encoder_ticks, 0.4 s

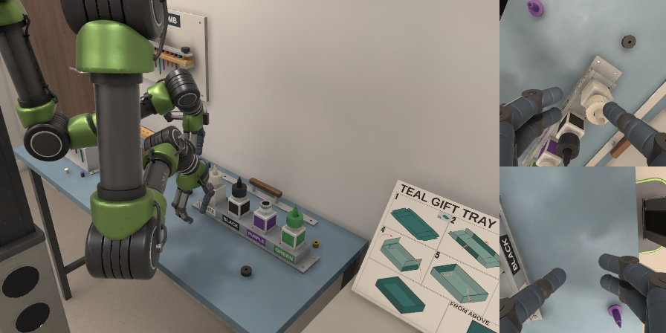R joints -41 -23 120 -30 -70 -131, 328 -75 127, 0 -1 -100, -100 8 0, 33, tips 0 -25 146, 12 24 147, -12 25 147. L joints -34 -1 114 -34 -93 -124, 441 46 211, -1 -2 -100, 87 48 -1, 40, tips 0 29 145, 12 -28 147, -12 -28 147. Torso joints 816. Base. Camera -260 -781 804, 65 57 -50, 67 -74 3
1577,1789,3409,1705,1256,562,33,0,-25,146,12,24,147,-12,25,147,1656,2042,3348,1658,994,632,40,0,29,145,12,-28,147,-12,-28,147,816,0,0,2048

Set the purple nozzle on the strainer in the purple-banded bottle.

1373,1889,3278,1697,1277,596,33,0,-26,146,12,24,147,-12,24,147,1845,1893,3495,1802,1144,364,40,0,29,145,12,-29,147,-12,-28,147,816,0,0,2048
